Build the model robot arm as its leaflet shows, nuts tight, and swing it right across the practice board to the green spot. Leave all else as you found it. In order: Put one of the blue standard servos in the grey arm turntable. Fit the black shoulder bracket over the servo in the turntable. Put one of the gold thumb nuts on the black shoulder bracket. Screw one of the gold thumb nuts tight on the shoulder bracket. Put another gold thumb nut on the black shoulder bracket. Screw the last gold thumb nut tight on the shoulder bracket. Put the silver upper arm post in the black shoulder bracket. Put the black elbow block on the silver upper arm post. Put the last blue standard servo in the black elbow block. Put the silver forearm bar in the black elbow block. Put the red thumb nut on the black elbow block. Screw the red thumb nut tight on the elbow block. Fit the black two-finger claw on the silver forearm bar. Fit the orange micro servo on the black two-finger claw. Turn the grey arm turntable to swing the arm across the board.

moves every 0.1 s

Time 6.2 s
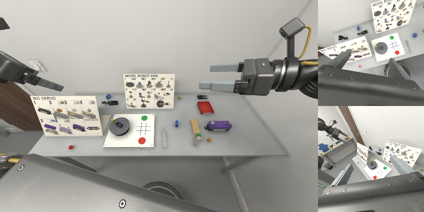C548 R529542320416531544548509587110e637556286 L398554323503584554590522461110e362495233 E511549

hold
hold
hold
hold
hold
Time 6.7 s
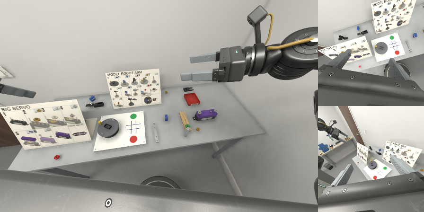C550 R520541323412531535539509592110e631556300 L389553313497584554593522471110e363495219 E505550

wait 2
B500500502
B500500510
B500500521
L499500499 B500500533
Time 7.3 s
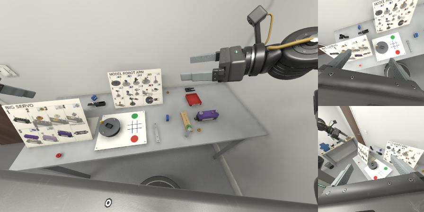C550 R520541323412531535539509592110e629556301 L389553313497584554593522471110e362495218 E505550

R498500500 B500500543
B500500552
R498500500 L499500499 B500500561
L499500499 B500500567
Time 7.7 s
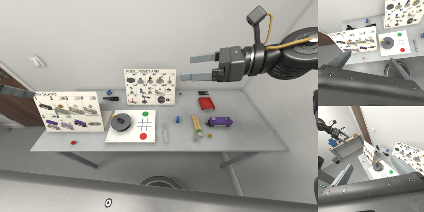C550 R520541323412531535539509592110e628556303 L389553312497584554593522471110e363495216 E505550

B500500572
B500500578
R499499499 B500500580
B500500581
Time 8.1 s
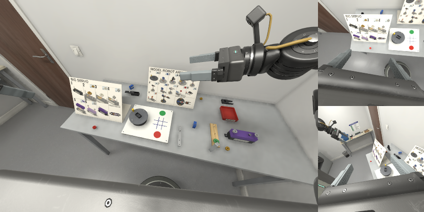C550 R520541323412531535539509592110e627556304 L389553312497584554593522471110e363495215 E505550

B500500581
L500500499 B500500579
B500500575
B500500571
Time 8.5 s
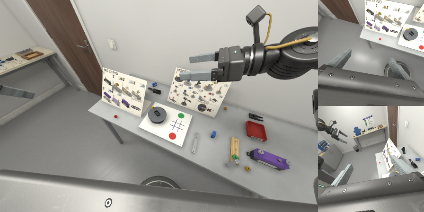C550 R520541323412531535539509592110e630556300 L389553312497584554593522471110e363495219 E505550

B500500564
R501500500 L501499500 B500500556
B500500546
R502500500 B500500537
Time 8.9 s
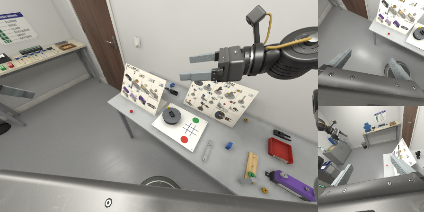C550 R520541323412531535539509592110e630556300 L389553312497584554593522471110e363495219 E505550

L501500501 B500500526
L501500501 B500500515
R502500500 L502500501 B502500508
B508500510
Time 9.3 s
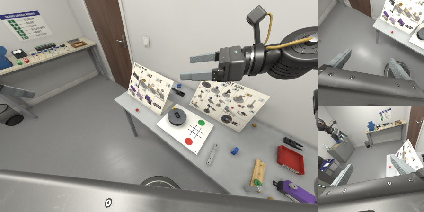C550 R520541323412531535539509592110e630556301 L389553313497584554593522471110e363495219 E505550

B517500521
R499501503 B528501535
L498502504 B538502548
B546502558
